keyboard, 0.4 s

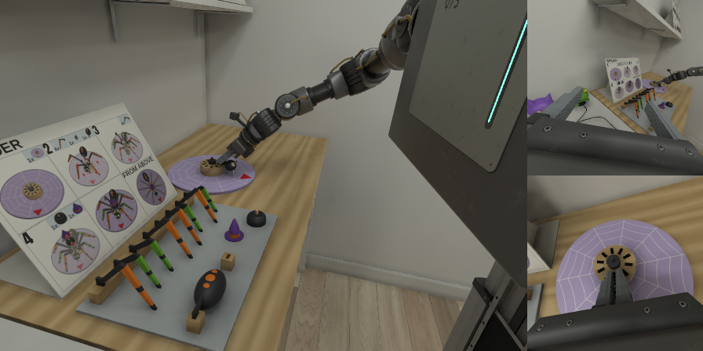R -119 426 975, -69 70 18, 25 0 97, 5. L -223 180 86, -45 15 88, 89 4 44, 110. Base. Camera 485, 2 44 90, 100 -5 0

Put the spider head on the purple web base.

R> z15
